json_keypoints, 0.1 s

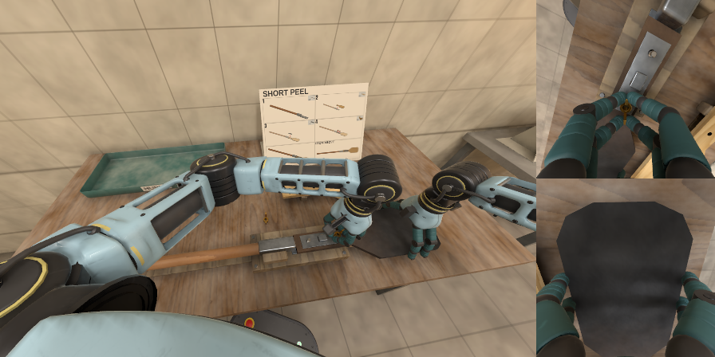R 468 -279 861, 0 0 -100, -91 -43 0, 112, tips 19 -77 124, 19 76 125, -19 76 125, -19 -77 125. L 382 -98 897, 0 0 -100, 64 77 0, 0, tips 19 9 131, 19 -6 131, -19 -9 131, -19 7 130. Base. Head 17 49. Camera 127 22 1359, 63 20 -75, 30 -96 0
{"right": {"points": [467.6, -279.5, 981.0, 527.7, -251.3, 861.2, 408.5, -307.3, 860.7], "thumb": [18.6, -77.0, 124.0], "index": [18.6, 76.2, 124.7], "middle": [-18.6, 76.4, 124.8], "ring": [-18.6, -76.8, 124.6]}, "left": {"points": [382.1, -98.3, 1017.4, 388.1, -90.3, 897.4, 375.4, -105.7, 897.4], "thumb": [18.8, 8.7, 131.1], "index": [18.6, -5.9, 131.3], "middle": [-18.6, -8.8, 130.9], "ring": [-18.6, 6.6, 130.5]}, "base": [0.0, 0.0, 0.000], "head": [0.301, 0.852]}

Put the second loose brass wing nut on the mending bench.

{"right": {"points": [467.9, -279.3, 979.1, 527.9, -251.3, 859.3, 408.7, -307.2, 858.9], "thumb": [18.6, -63.3, 130.0], "index": [18.6, 51.3, 133.0], "middle": [-18.6, 50.4, 133.8], "ring": [-18.6, -47.3, 134.1]}, "left": {"points": [382.9, -99.3, 1033.0, 388.8, -91.2, 913.0, 376.9, -107.2, 913.0], "thumb": [18.5, 0.0, 127.4], "index": [18.6, 8.5, 124.5], "middle": [-18.6, 5.0, 124.4], "ring": [-18.6, -2.7, 126.0]}, "base": [0.2, -0.1, 0.000]}
